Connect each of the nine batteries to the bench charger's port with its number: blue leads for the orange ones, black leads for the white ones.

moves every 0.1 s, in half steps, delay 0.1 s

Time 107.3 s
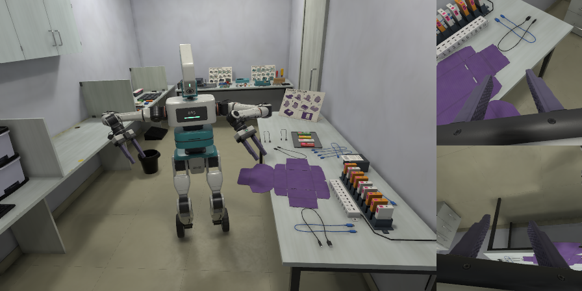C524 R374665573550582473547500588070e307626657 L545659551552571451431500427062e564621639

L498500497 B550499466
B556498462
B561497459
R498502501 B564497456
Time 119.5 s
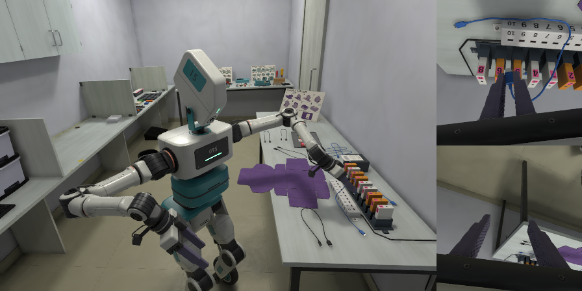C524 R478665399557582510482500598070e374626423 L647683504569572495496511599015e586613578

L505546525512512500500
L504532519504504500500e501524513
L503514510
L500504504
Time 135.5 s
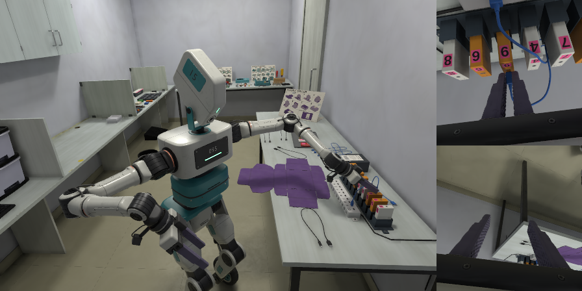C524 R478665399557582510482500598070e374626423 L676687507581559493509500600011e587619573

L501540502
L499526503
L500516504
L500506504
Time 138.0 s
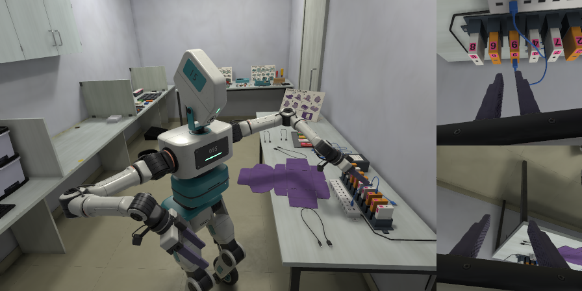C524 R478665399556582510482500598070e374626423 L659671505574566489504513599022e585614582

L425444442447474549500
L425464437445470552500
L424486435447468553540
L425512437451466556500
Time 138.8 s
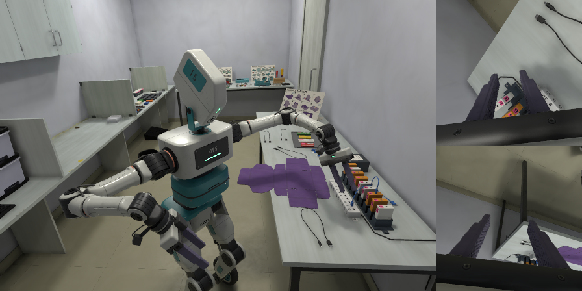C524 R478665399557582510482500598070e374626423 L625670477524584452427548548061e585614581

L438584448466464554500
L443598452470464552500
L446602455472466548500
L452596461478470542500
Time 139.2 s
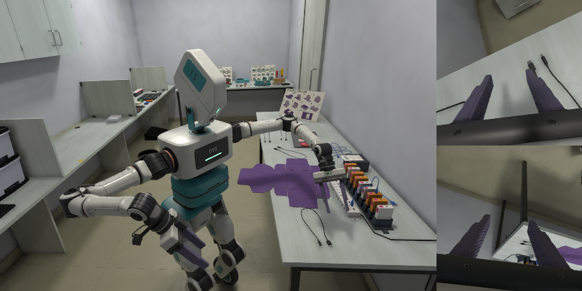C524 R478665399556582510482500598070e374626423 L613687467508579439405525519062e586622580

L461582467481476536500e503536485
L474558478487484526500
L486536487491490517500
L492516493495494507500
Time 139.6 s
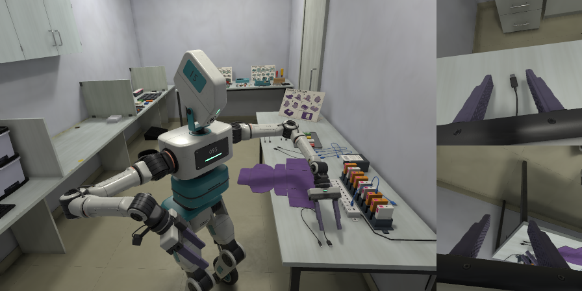C524 R478665399556582510482500598070e374627423 L606702461501572430400502501062e587630577

hold
hold
hold
L499510498500500500466
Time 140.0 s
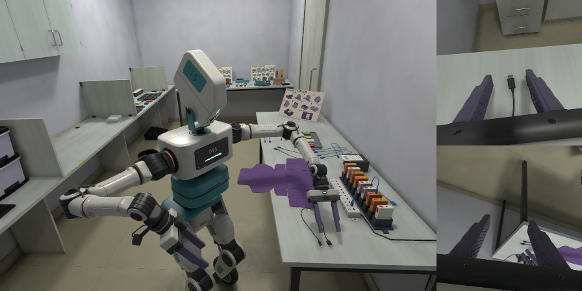C524 R478665399556582510482500598070e374627422 L605704460501571429400500499062e587631577

L500520496500498500500
L500530493500496500500
L501536490500494500500
L500540493
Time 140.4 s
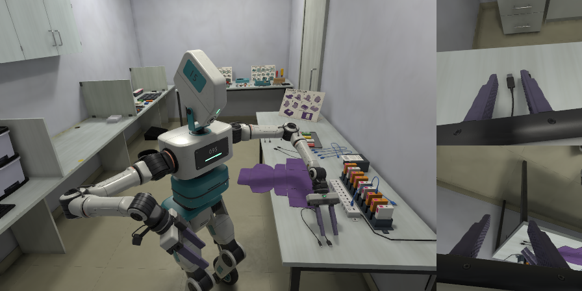C524 R478665399556582510482500598070e374627422 L605709459502571429400500497032e587633575

L500536496500498500500
L502528499
L500520500
hold
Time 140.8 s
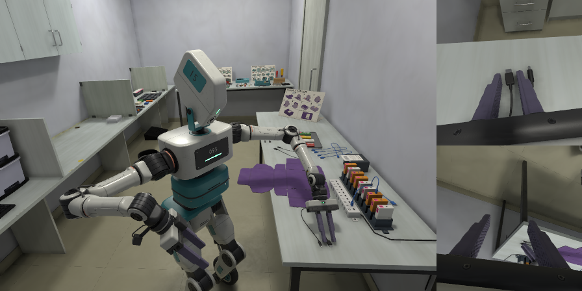C524 R478665399556582510482500598070e374627422 L605716458503571429400500496028e587636572

hold
L500504500500498500472
hold
hold
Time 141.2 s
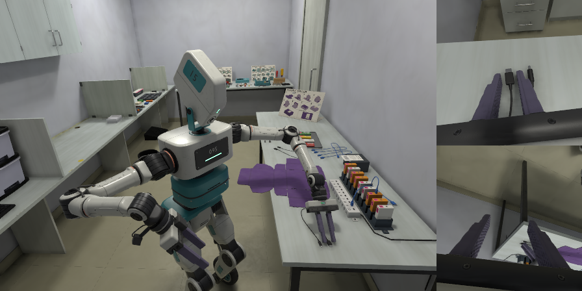C524 R478665399557582510482500598070e374627422 L605716458504570429400500495026e587636572

hold
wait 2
L502498499
L502488499502502499500
L502470499501504495500
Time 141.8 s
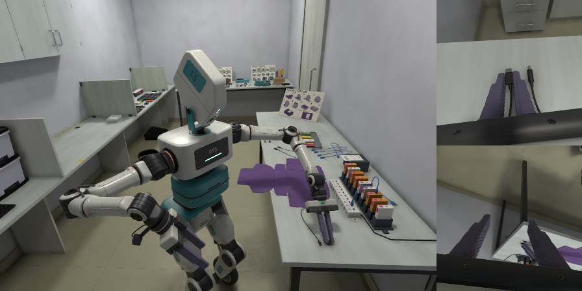C524 R478665399556582510482500598070e374627422 L605716458504571429400500495015e587636572

L500454500503506489500
L499440503506512483500
L499426503510518473500
L499414503515526462500
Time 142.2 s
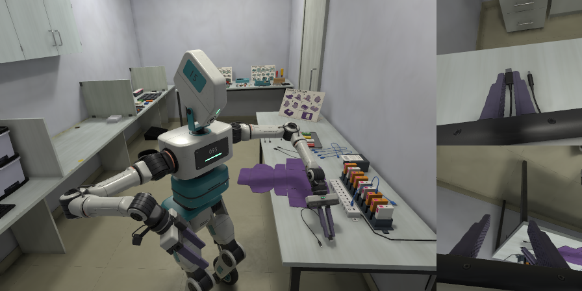C524 R478665399556582510482500598070e374627422 L605707458506572431400508500015e587631574

L499408503519532452500e498440501
L499404503522540446500e496434493
L499402503526544441500
L500402504530546439500
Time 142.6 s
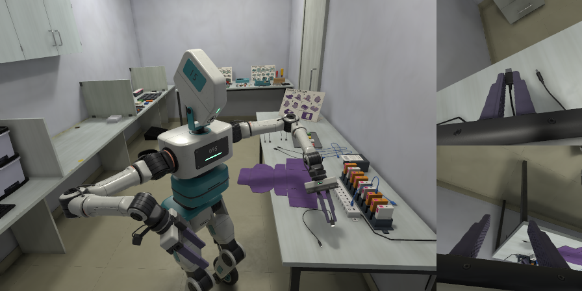C524 R478665399557582510482500598070e374626423 L605687459516577438412540527015e587618574

L500400504533546442500
L499402505537548444500
L498402504541548447500e480430465
L496402505544548447500e475428464
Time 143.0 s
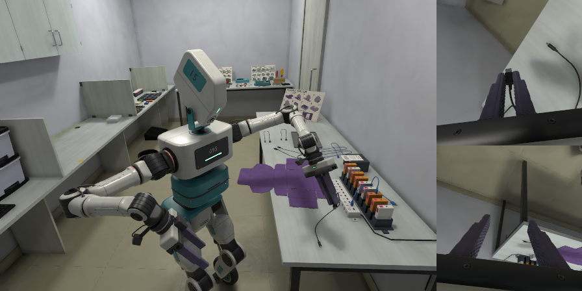C524 R478665399556582510482500598070e374626423 L605665460531580449453560565015e585605570

L494400506546548451500e472432463
L492400507548548454500
L491400508551548457500
L491402508552548459500
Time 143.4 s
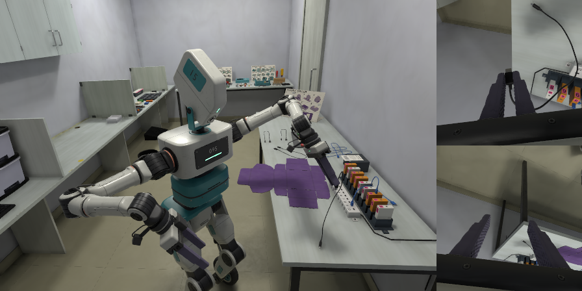C524 R478665399556582510482500598070e374626423 L604640462547581465509536593015e577587560

L488400507556548461500
L487400510558546464500
L487402510560544468500
L488408507558542472500
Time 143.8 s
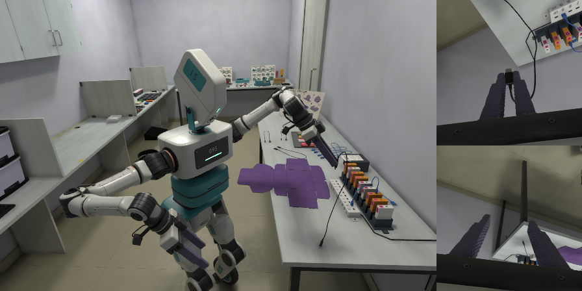C524 R478665399556582510482500598070e374626423 L601621464558578478542494590015e570578553

L490416506553538476500e447462464
L493430504545530481500
L493444504535524485500
L498462504524516489500
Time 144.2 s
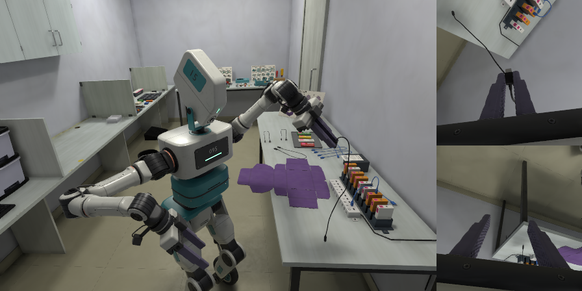C524 R478665399556582510482500598070e374626423 L599602465567574491560453565015e559570544

L499478503515510494500
L500490500
L500498500502502499500
hold
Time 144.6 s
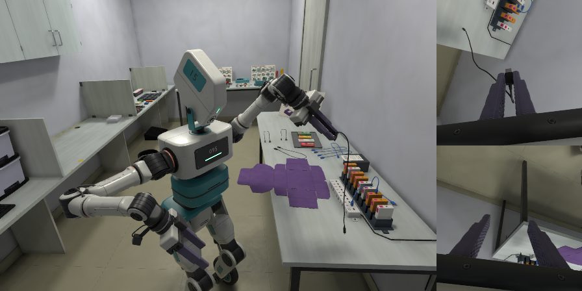C524 R478665399556582510482500598070e374626423 L598596466570571494563443552015e556569542

L500500500
hold
hold
hold
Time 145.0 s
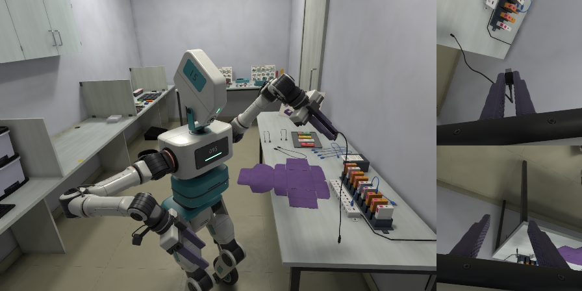C524 R478665399556582510482500598070e374626423 L598596466570571494563442552015e556569542

hold
hold
hold
hold
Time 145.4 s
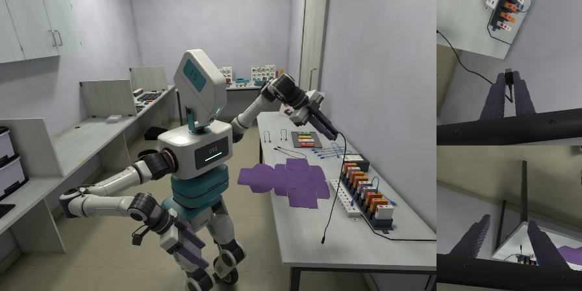C524 R478665399556582510482500598070e374626423 L598596466570571494563442552015e556569542

L506512506
L514526513
L528546525
L539564535
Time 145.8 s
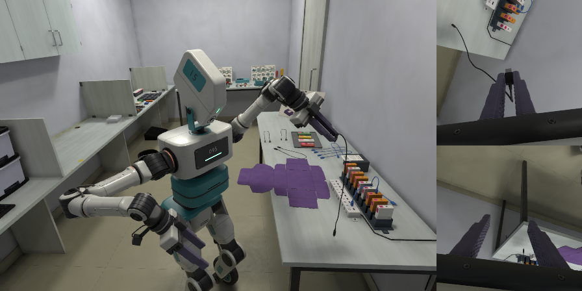C524 R478665399557582510482500598070e374626423 L600599467570571494563442552015e558569544

L546582545
L552592551500498500500
L556596553494492501500
L556596553488488502500e539538556
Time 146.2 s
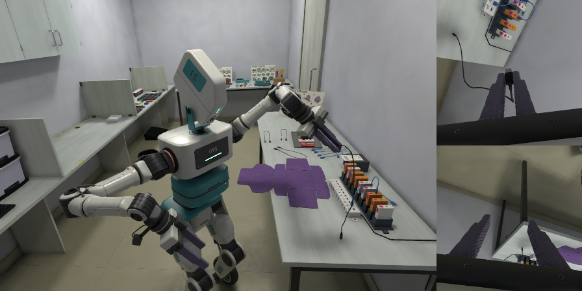C524 R478665399557582510482500598070e374626423 L610616476570571494562442553015e568576555

L556598553481480504500
L553596553474474503500
L553598553471470503500
L554598554470468504500
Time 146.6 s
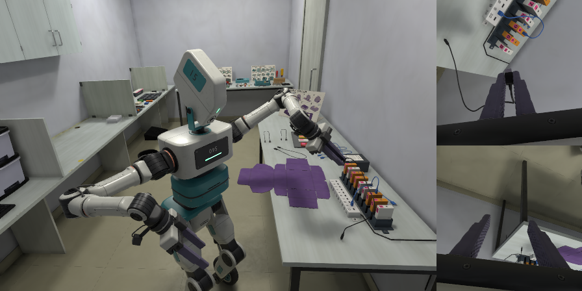C524 R478665399557582510482500598070e374626423 L622638488570571494555452569015e576585567

L555596552468468504500
L555596552468468504500e525572548
L553598553468466504500e520572546
L555598552470468504500
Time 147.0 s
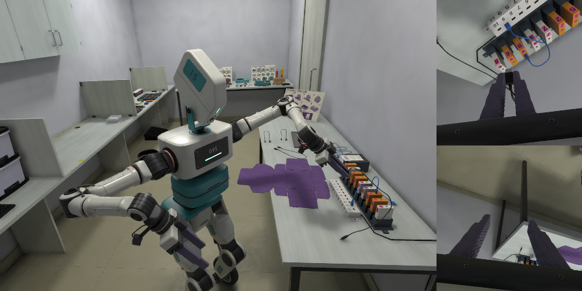C524 R478665399557582510482500598070e374626423 L635662501569572494533476591015e583603580

L554598550471470503500e508564539
L548598548473474502500e505562534
L543590542480480502500e502548524
L535576533488488500500
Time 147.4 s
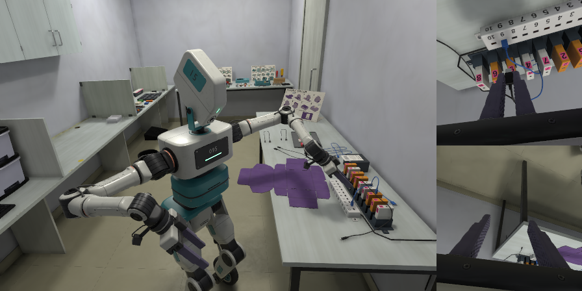C524 R478665399556582510482500598070e374626423 L646684512569572495512496599015e584616587

L526554525496494500500
L515534514
L506516506
L501506502
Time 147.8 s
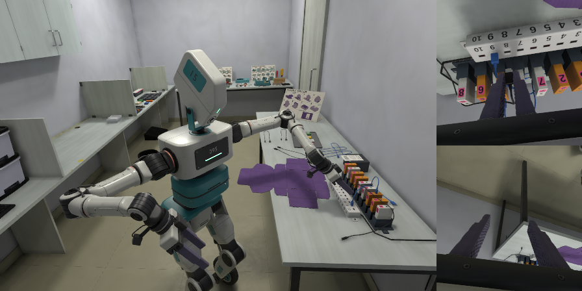C524 R478665399556582510482500598070e374626423 L651694516569572495508499600015e584619587

hold
hold
hold
hold
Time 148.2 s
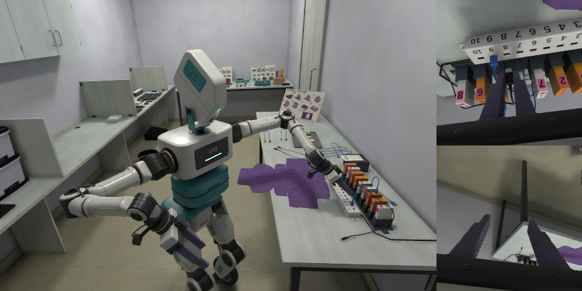C524 R478665399556582510482500598070e374626423 L651695517569572495508499600015e585619587

hold
hold
hold
hold
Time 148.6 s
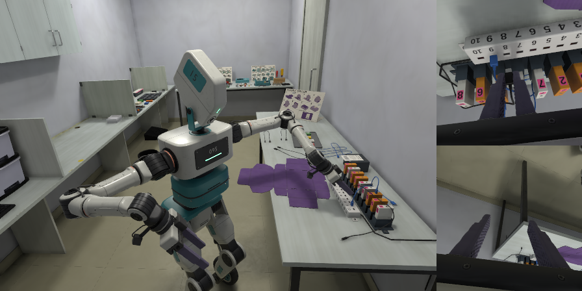C524 R478665399556582510482500598070e374626423 L651695517569572495508499600015e585619587

hold
hold
hold
hold
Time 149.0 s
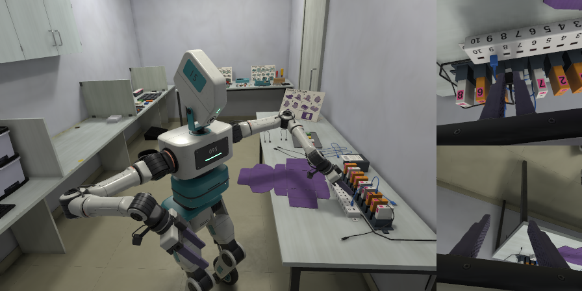C524 R478665399556582510482500598070e374626423 L651695517569572495508499600015e585619587

hold
hold
L500508500499500498500
L501518502
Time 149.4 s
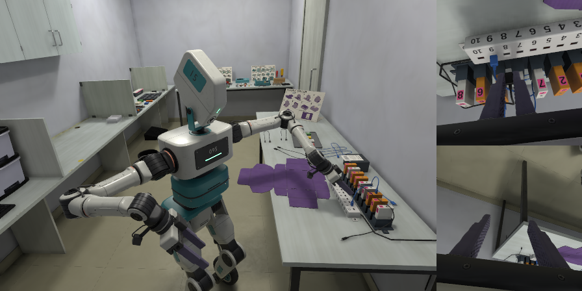C524 R478665399556582510482500598070e374626423 L651695517569572495508499600015e585619587

L501528502
L501532502498500501500
L500526500
L498518501
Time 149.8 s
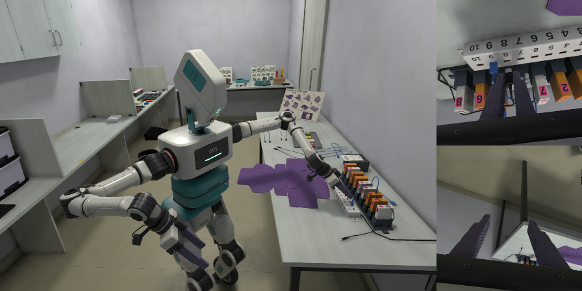C524 R478665399556582510482500598070e374626423 L652700517569572494508500600015e585621587

L500512500
L500512500
L500514500
L500514500
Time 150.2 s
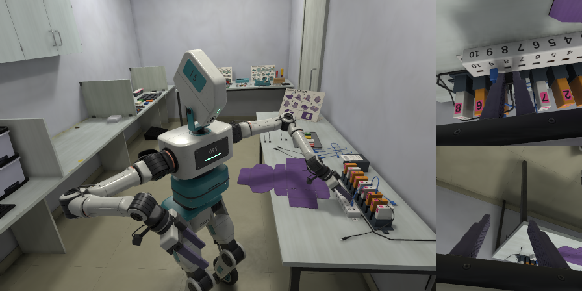C524 R478665399556582510482500598070e374626423 L652704517569572494508500600015e585622586

L500520500
L500530500
L500534500
L501536502
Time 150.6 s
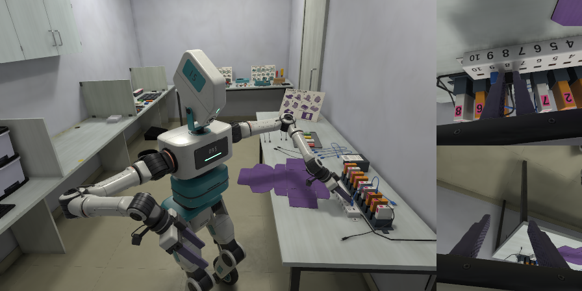C524 R478665399557582510482500598070e374626423 L651705517570571494508500600015e586623585

L501522502
L501512502
L500504500
L500496500
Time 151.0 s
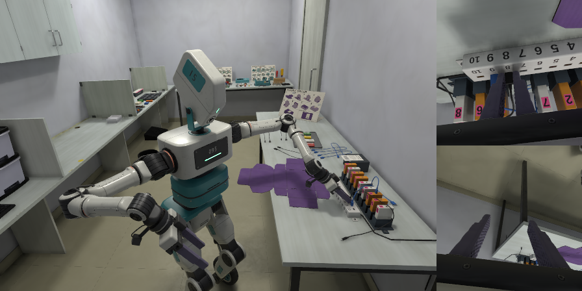C524 R478665399557582510482500598070e374627423 L651706517570571494508500600015e586624585

L500494500
hold
hold
L500498500
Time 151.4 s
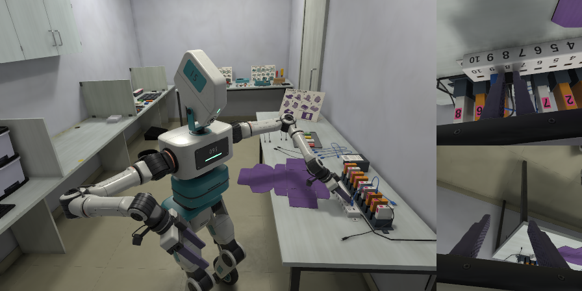C524 R478665399556582510482500598070e374627423 L651706517569572494508500600015e585623585

hold
hold
hold
L500500500
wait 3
L500500500500500500510
L500498500500500500503
L501496502
hold
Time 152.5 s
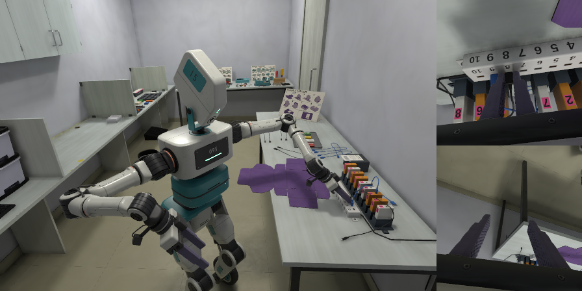C524 R478665399556582510482500598070e374626423 L651706517569572494508500600021e585623585

L498498497
L493492500
L485486502500500500504
L477472504
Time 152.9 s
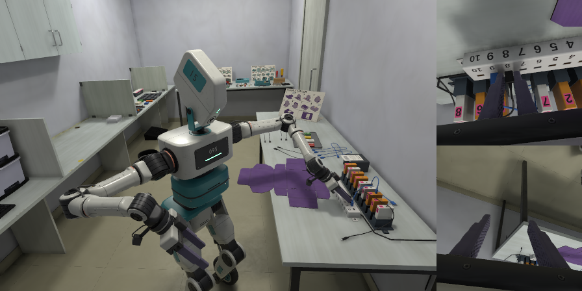C524 R478665399556582510482500598070e374626423 L651705517569572494508500600018e585623586

L470458504
L470444504499500503500
L479434503497498506500
L495420503496492514500
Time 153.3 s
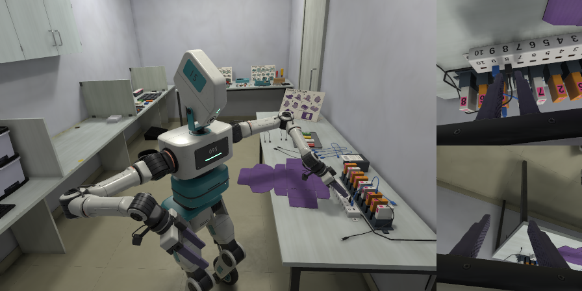C524 R478665399556582510482500598070e374627423 L645696518569572494508501600022e584621591

L507412500493488525500
L508410498488484539500
L495414496482482554500
L464426493480478567500
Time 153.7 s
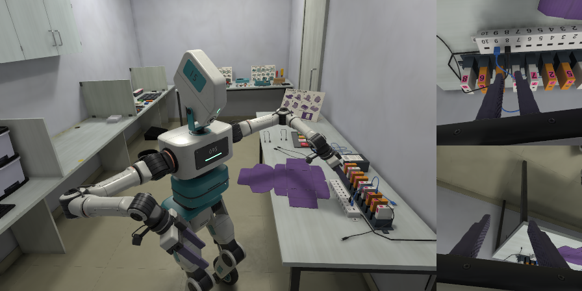C524 R478665399557582510482500598070e374627423 L645677518555584494499508600022e582615593

L431442491480476574540e503468466
L403458488479478576500
L386472489478478577500
L373488492481478580500
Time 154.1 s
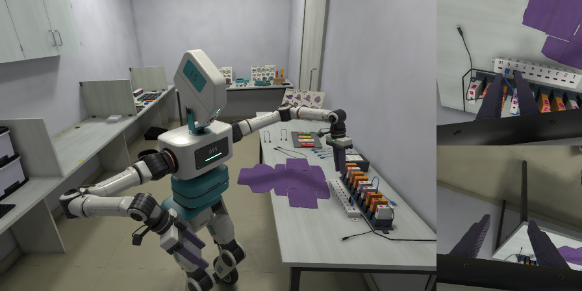C524 R478665399557582510482500598070e374627423 L628663516500598482473517595022e583610587

L372496495486480580500
L384502495486482572500
L402504498489486562500
L431504500494490545500
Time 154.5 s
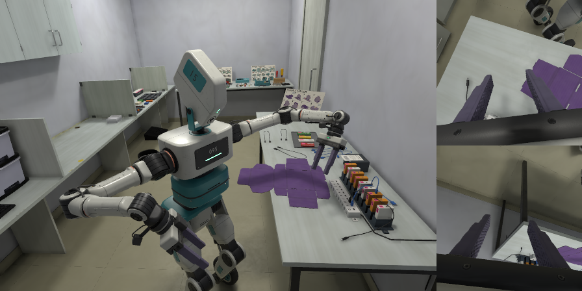C524 R478665399556582510482500598070e374627423 L605661514456584469454509588062e583615590

L459504501498494529500
L481504499499498514500
L494502501
hold
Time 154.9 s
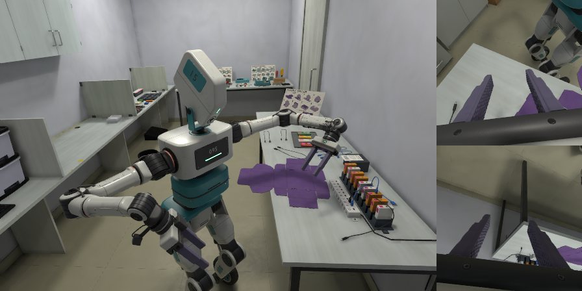C524 R478665399556582510482500598070e374627423 L595662514440571463449501586062e583619592

hold
B501500499
B510500493
B524500484
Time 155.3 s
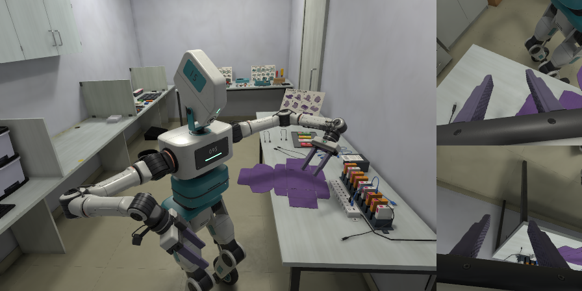C524 R478665399557582510482500598070e374627422 L595662514440571463449501586062e583619592

B539499474
L503504494 B550498467
R499502498 B554498464
B553499465
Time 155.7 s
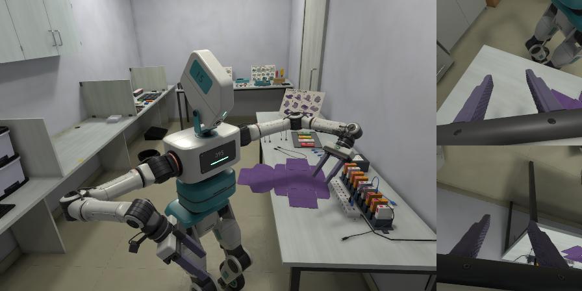C524 R479665387557582506489500599070e376627418 L604662493437571467455501589062e597619572

B547499469
B536499476
B521499485
R499498503
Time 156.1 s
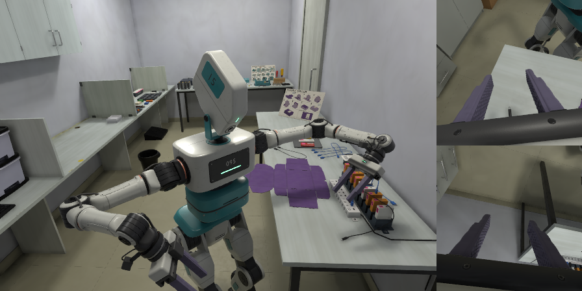C524 R479666370557582501499500600070e380627411 L614662464434571474464500593062e615619543

L499498505
hold
hold
hold
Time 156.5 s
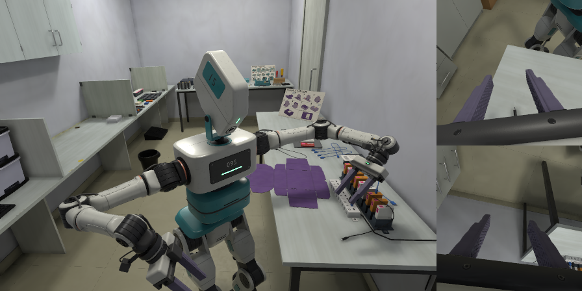C524 R479665369557582500499500600070e380627411 L614662462434571474464501593062e616619541

hold
hold
L504514500
L508532502
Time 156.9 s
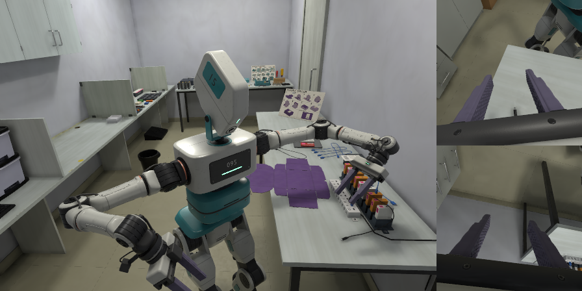C524 R479665369557582500499500600070e380627411 L614662462434571474464501593062e616619541

L516560504
L525584507
L530606508
L533618509
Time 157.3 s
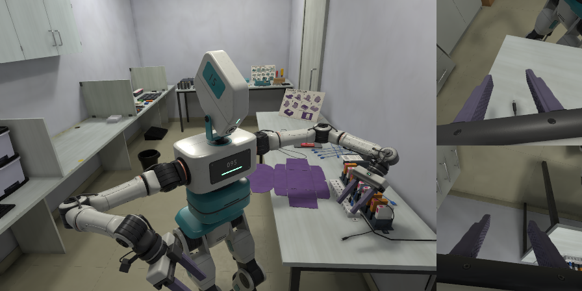C524 R479665369557582500499500600070e380627410 L618677463434570475465500594062e616623539

L532612507
L528596505e503528461
L519568505
L511540503
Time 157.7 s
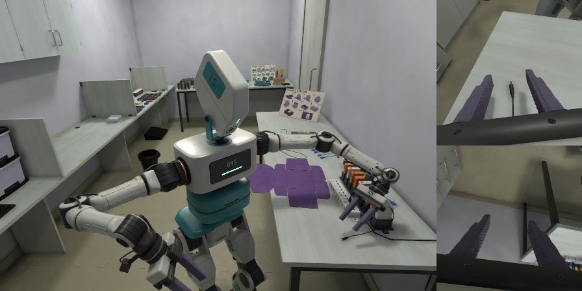C524 R479665369557582500500500600070e380627410 L625700464433570475465500594062e617631532

L505518501
L502506499502500499500
L502500499
hold
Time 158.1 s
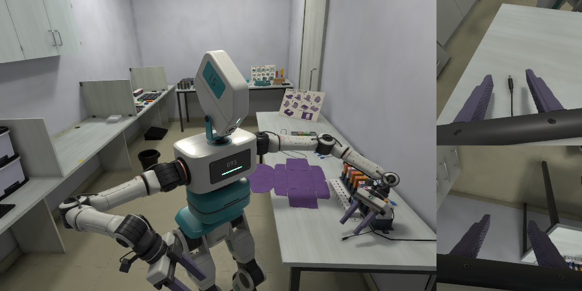C524 R479665369557582500499500600070e380627410 L626704465434571475465500594062e617633529

L500500500500500500461
L497508499
L496518498499498498500
L493528495501498497500
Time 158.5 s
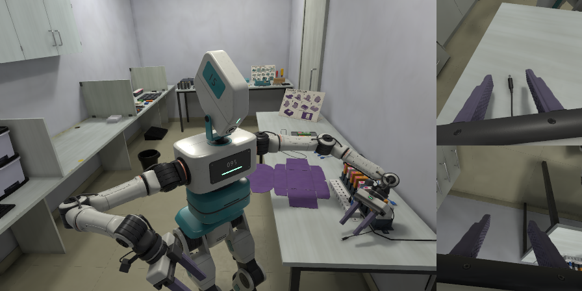C524 R479665369557582500499500600070e380627410 L625706464434571475464500593047e617633529

L493538495
L493540495
L496536498
L497528499
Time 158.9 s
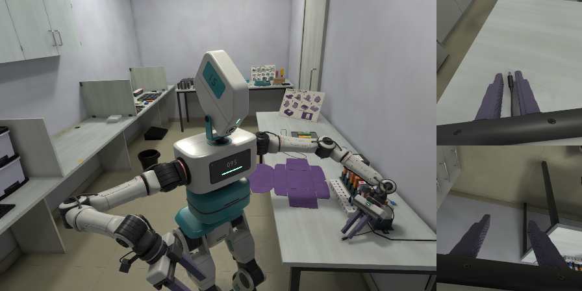C524 R479665369557582500499500600070e380627410 L624713463435571475464500593023e617636528

L500520500
hold
hold
L500502500501498497500
